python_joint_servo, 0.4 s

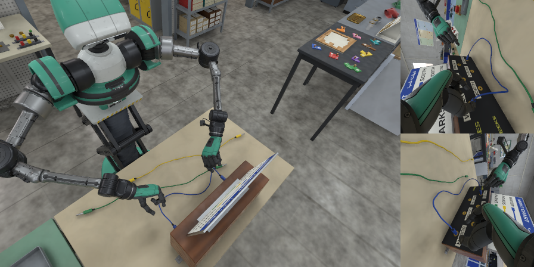R joints 68 60 -77 101 85 -33 -66, 568 -170 135, 63 -3 -77, 4 100 -1, 19, tips 15 23 124, 15 71 126, 6 43 72, -10 41 64, -22 39 59. L joints 92 49 -104 92 102 -24 -69, 603 122 148, 63 -1 -78, -1 100 -2, 19, tips 15 -23 124, 15 -71 125, 7 -44 74, -10 -41 64, -22 -39 59. Torso joints 306. Base. Camera 843 -329 991, -38 49 -78, 71 70 9
right.servo_j([1.192, 1.043, -1.343, 1.768, 1.481, -0.568, -1.149])
right.gripper.move(0.019)
right.move_thumb(0.015, 0.023, 0.124)
right.move_index(0.015, 0.071, 0.126)
right.move_middle(0.006, 0.043, 0.072)
right.move_ring(-0.010, 0.041, 0.064)
right.move_little(-0.022, 0.039, 0.059)
left.servo_j([1.600, 0.860, -1.807, 1.607, 1.781, -0.412, -1.213])
left.gripper.move(0.019)
left.move_thumb(0.015, -0.023, 0.124)
left.move_index(0.015, -0.071, 0.125)
left.move_middle(0.007, -0.044, 0.074)
left.move_ring(-0.010, -0.041, 0.064)
left.move_little(-0.022, -0.039, 0.059)
torso.move(0.306)
base.move(0.000, 0.000, 0.000)

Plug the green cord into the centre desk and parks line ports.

right.servo_j([1.088, 1.168, -1.313, 2.020, 0.805, -0.619, -0.338])
right.move_index(0.014, 0.070, 0.126)
right.move_middle(0.006, 0.043, 0.074)
right.move_ring(-0.010, 0.040, 0.065)
right.move_little(-0.021, 0.039, 0.060)
left.servo_j([1.695, 0.914, -1.938, 1.785, 1.186, -0.370, -0.481])
left.move_middle(0.007, -0.044, 0.073)
left.move_ring(-0.010, -0.040, 0.066)
left.move_little(-0.021, -0.039, 0.059)
